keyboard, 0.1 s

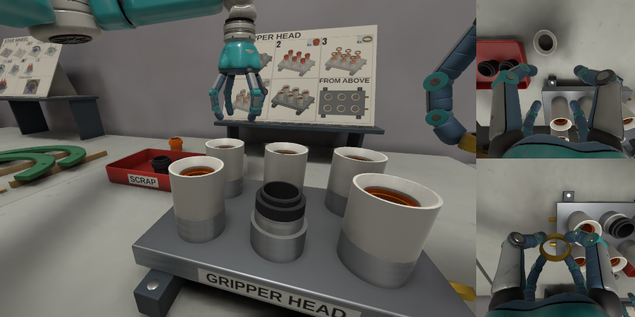R 189 31 122, 0 100 1, -49 -1 87, 43, tips 0 -27 123, 27 0 123, 0 29 123, -29 0 123. L 4 48 406, 1 100 0, 88 -1 48, 76, tips 0 44 123, 44 0 123, 0 -45 123, -44 0 123. Base. Head 34 21. Camera 218, 0 35 94, 100 0 0

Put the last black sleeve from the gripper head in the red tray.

R> d19 f1 s4 x15 L> d3 r1 s24
